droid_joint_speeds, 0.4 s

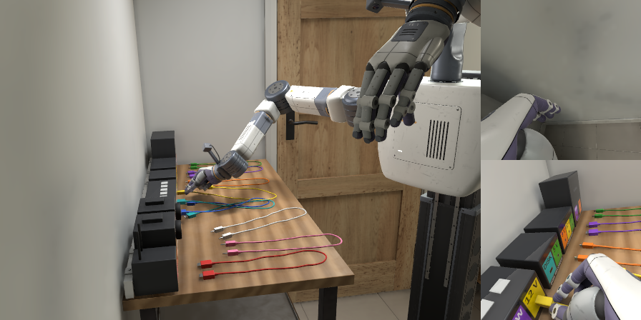R joints 65 94 -101 105 -162 72 3, 401 -695 39, 64 -39 -66, -51 -86 0, 0, tips 15 38 124, 16 53 126, 7 44 67, -10 42 59, -22 40 53. L joints 112 35 -72 85 77 -98 47, 601 171 433, 0 0 -100, -100 0 0, 96, tips 15 12 123, 21 -106 124, 4 -106 125, -13 -107 122, -28 -104 102. Torso joints 695. Base. Camera 1104 463 551, -61 -74 -29, -77 64 -2

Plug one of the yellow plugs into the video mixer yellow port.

[0.00, 0.03, 0.01, 0.04, -0.01, 0.01, 0.00, 0.74, -0.002, -0.067, 0.005, -0.005, 0.080, 0.005, -0.003, 0.000, 0.016, 0.000, -0.007, 0.009, 0.002, -0.003, 0.015, 0.00, 0.01, 0.00, 0.01, 0.00, 0.00, 0.00, 0.00, 0.000, 0.000, 0.000, 0.000, 0.000, 0.000, 0.000, 0.000, 0.000, 0.000, 0.000, 0.000, 0.000, 0.000, 0.000, 0.000, 0.000, 0.000, 0.000]
